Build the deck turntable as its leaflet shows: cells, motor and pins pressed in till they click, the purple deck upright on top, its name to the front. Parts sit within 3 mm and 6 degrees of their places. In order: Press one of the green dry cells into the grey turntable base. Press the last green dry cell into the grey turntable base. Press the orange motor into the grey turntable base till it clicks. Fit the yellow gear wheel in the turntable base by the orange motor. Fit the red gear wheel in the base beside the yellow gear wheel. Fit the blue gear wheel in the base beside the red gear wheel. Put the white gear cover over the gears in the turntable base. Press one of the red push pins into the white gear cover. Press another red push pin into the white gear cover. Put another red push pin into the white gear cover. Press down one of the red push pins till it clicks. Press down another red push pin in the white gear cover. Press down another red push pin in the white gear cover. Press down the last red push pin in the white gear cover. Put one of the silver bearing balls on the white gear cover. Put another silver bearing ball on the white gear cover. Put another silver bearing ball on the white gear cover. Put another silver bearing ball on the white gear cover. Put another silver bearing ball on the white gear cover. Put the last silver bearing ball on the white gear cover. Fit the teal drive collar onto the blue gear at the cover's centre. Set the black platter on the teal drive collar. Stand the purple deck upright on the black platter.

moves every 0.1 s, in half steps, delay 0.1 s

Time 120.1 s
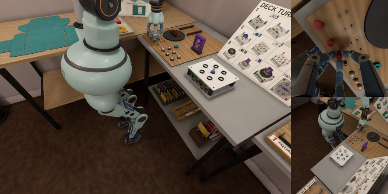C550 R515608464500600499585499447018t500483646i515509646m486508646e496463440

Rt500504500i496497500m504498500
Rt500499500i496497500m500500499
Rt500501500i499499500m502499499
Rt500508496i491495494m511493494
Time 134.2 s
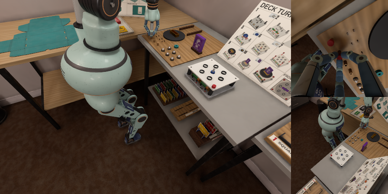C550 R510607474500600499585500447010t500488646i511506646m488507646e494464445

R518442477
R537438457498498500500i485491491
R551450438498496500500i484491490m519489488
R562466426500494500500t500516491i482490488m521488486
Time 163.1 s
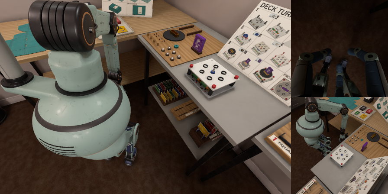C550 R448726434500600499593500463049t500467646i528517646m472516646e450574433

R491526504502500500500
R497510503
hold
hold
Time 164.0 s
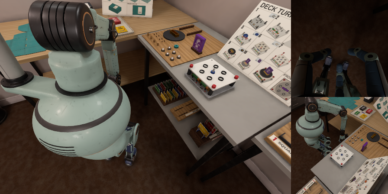C550 R445731434500600500593500464049t500467646i528517646m472516646e447582430

R428520491500494500500
R436518493500494500500
R456514496500496500500
R478508499
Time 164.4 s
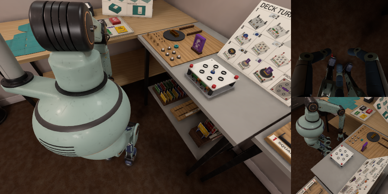C550 R432735433500600500594500467049t500467646i528517646m472516646e436585427

hold
hold
hold
hold
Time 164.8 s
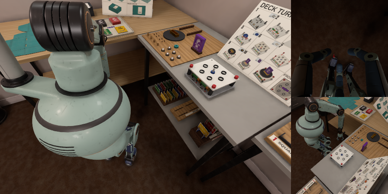C550 R429736432499600500595501468049t500467646i528517646m472516646e434586427

R487488493500494500500t500505500i496498500m503498500
R470476487500486498500
R452460478500478498500t500505500i496498500m503498500
R437446471500472500500t500503500i497498500m503498500
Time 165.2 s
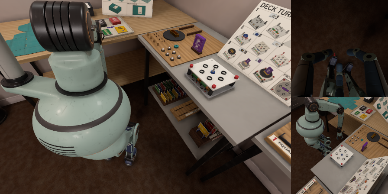C550 R425732430500600501597500475042t500472646i525515646m474515646e431584427

R429440469500468500500t500504498i494496498m506497498
R428442467498466500500t500501500i499499500m502499500
R426440466498466500500t500506499i493496498m507496498
R430440467498468500500t500498501i502501501m498501501
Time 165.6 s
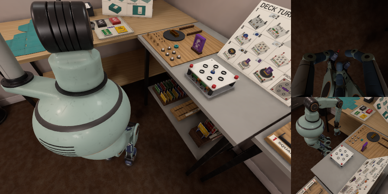C550 R409719423500600500600500500034t500475646i521512646m479512645e416571429

R428440467498466501500t500498501i502501501m498501501
R431444469500468502500
R446456475500476500500
R463470483498484500500
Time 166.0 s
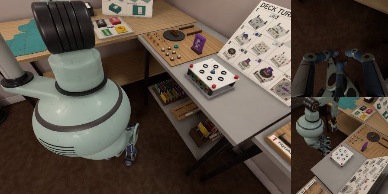C550 R394706417500600501597500524035t500474647i522513646m478513646e400558425

R479484491498490500500
hold
hold
hold
hold
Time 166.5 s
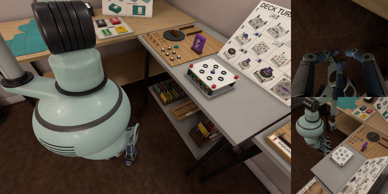C550 R391704415500600500596500529036t500474647i522513646m478513646e395554423

hold
R501500502
hold
R500500502
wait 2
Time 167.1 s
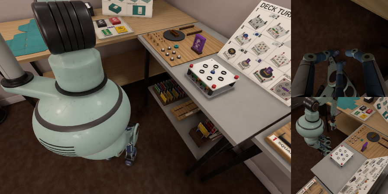C550 R391704415500600500596500529036t500474647i522513646m478513646e396554423

R500502500
R500506498
R499514496e502514499
R499524496
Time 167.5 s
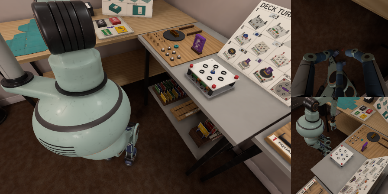C550 R391704415500600500596500529036t500474647i522513646m478513646e396555423

R501532496e506532499
R499538504e508538500
R500550500e508550500
R500546502e508546500
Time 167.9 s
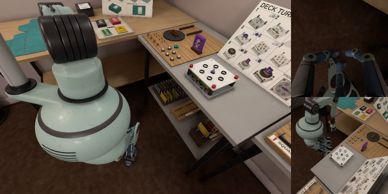C550 R391713415500600500596500529036t500474647i522513646m478513646e397562422

R500546500e506546499
R500546502e506546501
R500546502e506546501
R502546500e506546501
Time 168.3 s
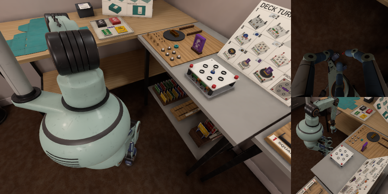C550 R390723415500600500596500529036t500474647i522513646m478513646e398573422

R500544500e505544503
R500542502e503542503
R500544500e503546503
R500544500e503544505
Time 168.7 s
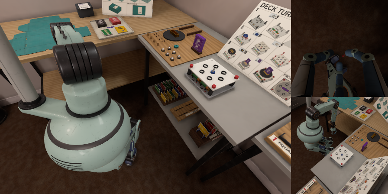C550 R391733415500600500596500529036t500474647i522513646m478513646e399583423

R500546500e503546505
R500544500e504544507
R500546500e504546507
R500546502e502546509
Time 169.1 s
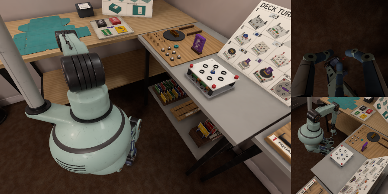C550 R391743415500600500596500529036t500474647i522513646m478513646e399593424

R500546502e502546509
R500542502e502542509
R500538502e502538509
R500538500e502538511
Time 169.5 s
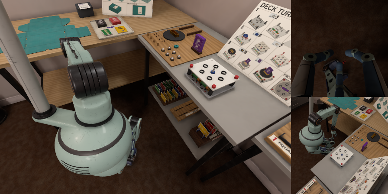C550 R391753415500600500596500529036t500474647i522513646m478513646e399603426

R500538500e502540511
R502540500e500540510
R500536502e500536508
R500530500e498530508
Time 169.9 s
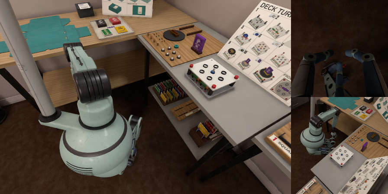C550 R391762416500600500596500529036t500474647i522513646m478513646e399612428

R500520500
R500510498
hold
R500504500
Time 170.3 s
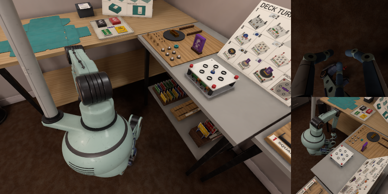C550 R391765415500600500596500529036t500474647i522513646m478513646e399617428

hold
hold
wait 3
Re502502499
R500502500e503502497
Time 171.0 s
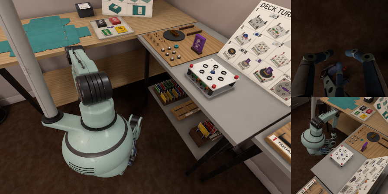C550 R391765415500600500596500529036t500474647i522513646m478513646e399617428

Re503502495
Re504502491
Re505500487
Re506500485
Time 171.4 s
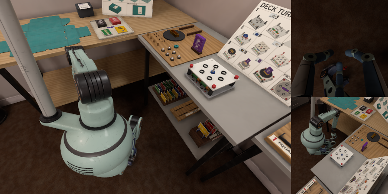C550 R391766415500600500596500529036t500474647i522513646m478513646e400617427

Re506502483
Re507500481
Re507500479
Re507502479
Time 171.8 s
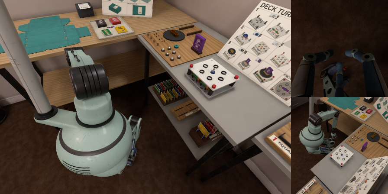C550 R391765415500600500596500529036t500474647i522513646m478513646e401617423

Re507500479
Re507500479
Re507500479
Re507500481
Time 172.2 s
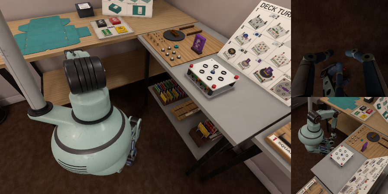C550 R391766415501600500596500529036t500474647i522513646m478513646e402617419

R498500501e506500485
Re505500487
R500498502
R500498502e503498497
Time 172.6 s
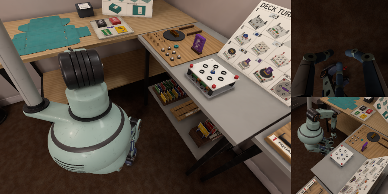C550 R391766415500600500596500529036t500474647i522513646m478513646e403617415

hold
hold
hold
hold
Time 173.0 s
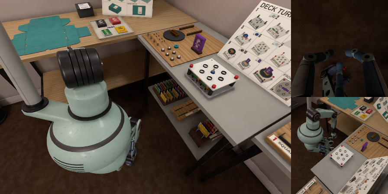C550 R391765415500600500596500529036t500474647i522513646m478513646e403617414

hold
R500504500
R500514498e502514500
R500528498e501528504
R500532500e500532508
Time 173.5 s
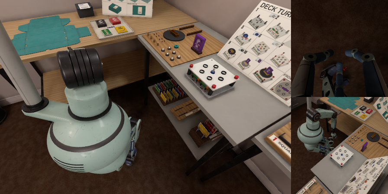C550 R391767415500600500596500529036t500474647i522513646m478513646e403618414

R499524504e500524508
hold
hold
hold
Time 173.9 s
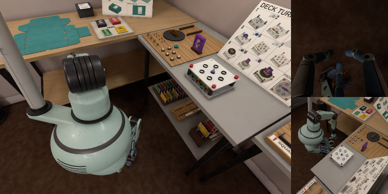C550 R391772415500600500596500529036t500474647i522513646m478513646e403623416

hold
R502500499500502500500t500501500i499500500
R512504494498508500500t500503499i497498499m502499499
R521508489496512499500t500509497i490494496m510494496
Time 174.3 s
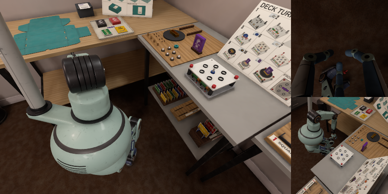C550 R391772415500600500596500529036t500474647i522513646m478513646e403623415

R528512484495516497500t500503499i497498499m503499499
R535514482493520496500t500508497i490494496m510495496
R540514479493524496500t500499501i500500501m499500501
R542516477491526494500t500505498i493496497m507496497
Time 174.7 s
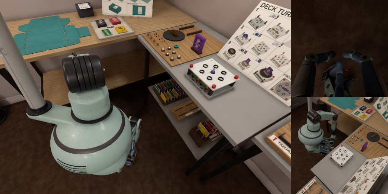C550 R397774412502600496599499517021t500481644i515509644m484509644e407625416

R545516476491526494500t500495502i507504503m494503503
R547518474491526496500t500495502
R547518474491526496500
R549518476491528494500
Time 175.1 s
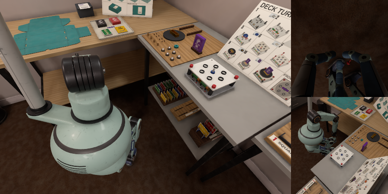C550 R406778406504599489600496498024t500479645i517510645m483510645e413629417

R547516476491526494500
R545516476491524494500m500500501
R542514479493524496500
R537514482493522496500
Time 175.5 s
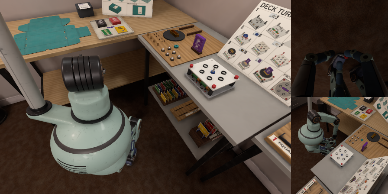C550 R417782401505598481597491478029t500477646i519511646m480511646e421633417

R533512483493518496500
R526510486495516497500
R514506493
hold
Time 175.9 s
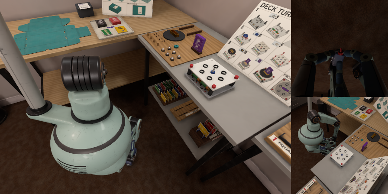C550 R424784397504597476593487465029t500477646i519511646m481511647e428636416

hold
R501512494
R503526488500498500500
R502526490
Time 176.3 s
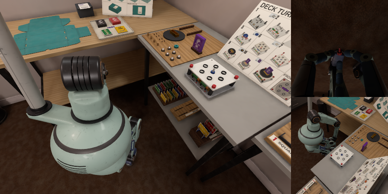C550 R425785396504597476592487464029t500477646i519511646m481511647e428638416

R501518494
R500510498
hold
hold
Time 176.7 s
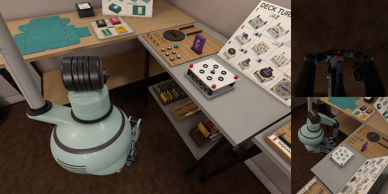C550 R425790394505597475593487465029t500477646i519511646m481511647e429642412

hold
hold
R499486504
R497474512
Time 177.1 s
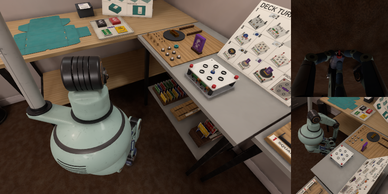C550 R425789394505597476593487465029t500477646i519511646m481511647e429642412

R494470527
R491472547
R488478561
R485486562
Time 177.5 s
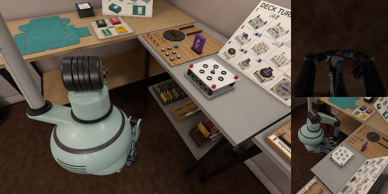C550 R423783403505597476593487465029t500477646i520511646m481511647e428636417

R489492547
R493496529
R497500514
hold
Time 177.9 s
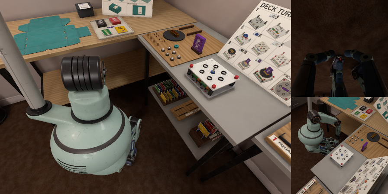C550 R421782412505597476593487465029t500477646i520511646m481511647e427635418

hold
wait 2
Rt500497502i503501502m497502501
Rt500483505i515508505m485509504
Rt500466505i531518504m468518504
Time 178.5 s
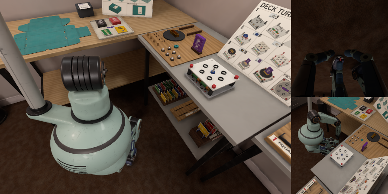C550 R421782412505597476593487465034t500475648i522512648m479512648e427635418

Rt500454500i543525499m460523500
Rt500460496i535521496m463521496
Rt500476495i522513495m477513495
Rt500489497
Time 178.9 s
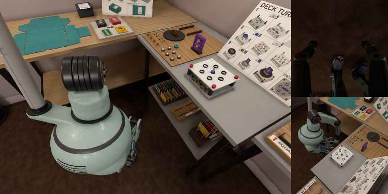C550 R421782412505597476593487465135t500424649i565538649m435537649e427635418

Rt500496498
hold
hold
Rt500513500i490494500m510494500
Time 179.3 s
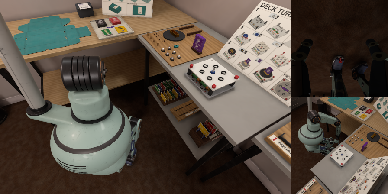C550 R421782412505597476593487465142t500418647i570541647m429541647e427635418

hold
Rt500511499i491495499m509495499
Rt500506499i492495499m508495499
Rt500505500i491495500m509495500
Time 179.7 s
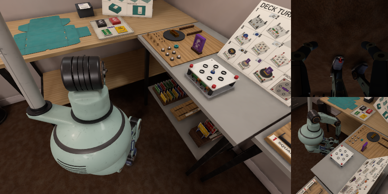C550 R421782412505597476593487465121t500432646i559534647m441534647e427635418

Rt500505500i490494500m510494500
Rt500506500i490494500m510494500
Rt500507500i490494500m510495500
Rt500508500i490494500m510494500
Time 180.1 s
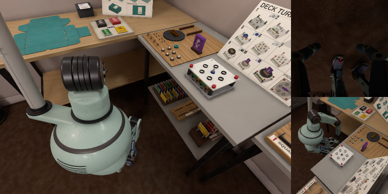C550 R421782412505597476593487465097t500439646i547527647m453527647e427635418

Rt500508500i490494496m510494496
Rt500509500i490494492m510494492
Rt500509500i488493487m512494487
Rt500511496i490494490m511494490
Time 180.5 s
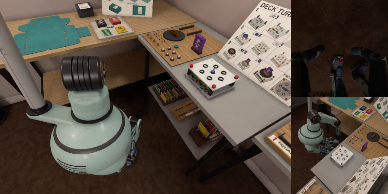C550 R421782412505597476593487465069t500450646i533519641m466519641e427635418

Rt500512492i491495494m510494494
Rt500512489i497499498m503498498
Rt500513490i496498499m503498499
Rt500509494m502499500
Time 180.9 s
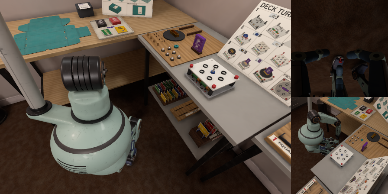C550 R421782412505597476593487465044t500466637i524514633m476514633e427635418

Rt500507498
Rt500497503i498499499m503499499
Rt500498501i492495496m508495496
Rt500499499i500500501m500499500
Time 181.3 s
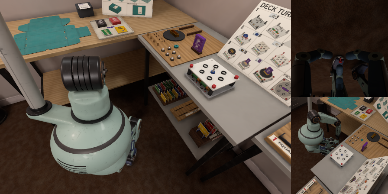C550 R421782412505597476593487465036t500471635i521512632m479512632e427635418

Rt500504498m498501502
Rt500504499i504502502m496502502
hold
Rm499501500
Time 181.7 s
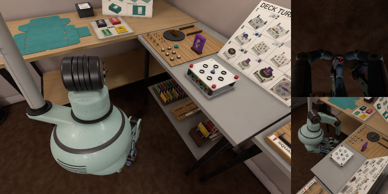C550 R421782412505597476593487465034t500475633i521512633m479512633e427635418

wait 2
R503508486
R507518469
R510524457
R511526453
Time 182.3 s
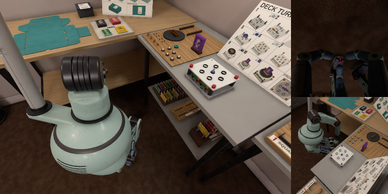C550 R422784408505597476593487465034t500475633i522512633m478513633e428636416

R510524459501500502500
R506522464
R504518474
R505516481
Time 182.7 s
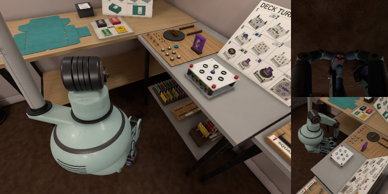C550 R424789399504597476593488465034t500475633i522512633m478513633e429641413

R503508488
R501502496
hold
hold
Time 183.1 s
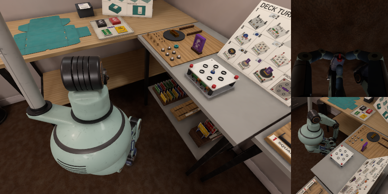C550 R425791396504597476593488465034t500475633i522512633m478513633e429643411

R501506496
R501512494
R501510494500498500500
R500506498
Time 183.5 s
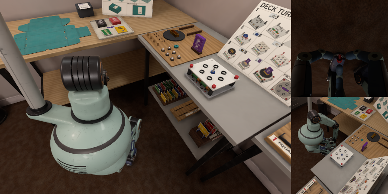C550 R425793396504597476593488465034t500475633i522512633m478513633e429645410

hold
hold
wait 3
R500502498
R500504498
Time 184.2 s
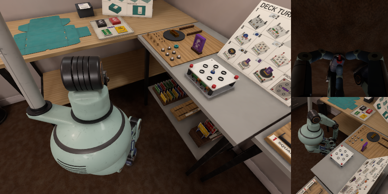C550 R425793395504597476593488465034t500475633i522512633m478513633e430645409

hold
hold
hold
Rt500505500i496498500m505497500
hold
